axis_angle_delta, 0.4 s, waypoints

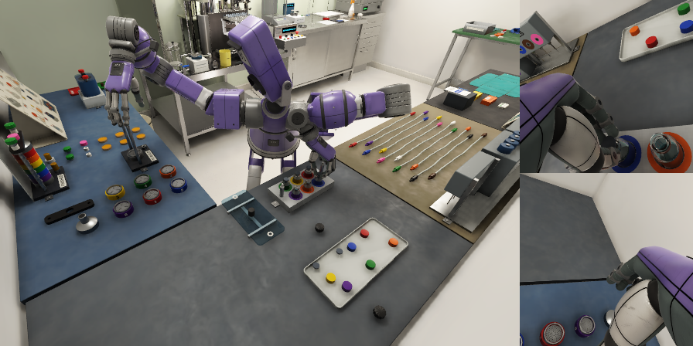R 402 -418 307, 0 0 -100, 100 0 0, 96, tips 15 -12 123, 21 106 124, 4 106 125, -13 107 122. L 354 169 73, 0 0 -100, -36 -93 0, 11, tips 15 -34 124, 24 -59 125, 6 -60 126, -10 -43 56. Base. Camera 1085 0 672, -77 -5 -64, -7 100 1

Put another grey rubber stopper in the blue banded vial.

right position: 0.0 0.0 0.0
left position: 0.0 0.0 0.0; rotation: -0.01 0.02 1.00 0.5; gripper: 1.2; thumb: -0.1 0.1 0.0; index: 0.0 -0.2 0.0; middle: 0.0 0.0 0.0; ring: 0.0 0.0 0.0
base: 0.0 0.0 0.0
